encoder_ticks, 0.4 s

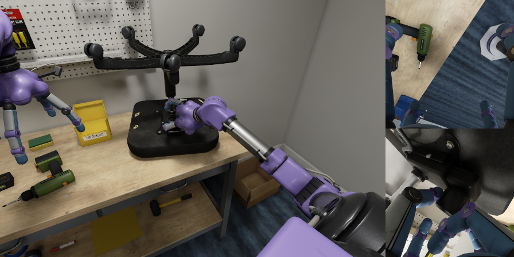R joints 13 47 98 64 -60 -73, 738 -501 157, 83 6 -55, -8 100 -1, 46, tips 0 -30 184, -26 0 113, 2 36 176, -65 0 179. L joints 91 -23 19 57 -143 141, 736 -37 320, 0 0 -100, -47 -88 0, 195, tips 0 110 179, 110 0 179, 0 -110 179, -110 0 179. Camera 87 -57 667, 62 -53 -57, -65 -76 0
2200,2586,3158,2772,1361,1223,46,0,-30,184,-26,0,113,2,36,176,-65,0,179,3088,1788,2267,2697,417,3655,195,0,110,179,110,0,179,0,-110,179,-110,0,179

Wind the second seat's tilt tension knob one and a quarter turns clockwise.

2247,2374,3217,2361,1131,1604,31,0,-8,175,-26,0,113,0,18,170,-65,0,179,3091,1788,2261,2693,424,3650,195,0,110,179,110,0,179,0,-110,179,-110,0,179
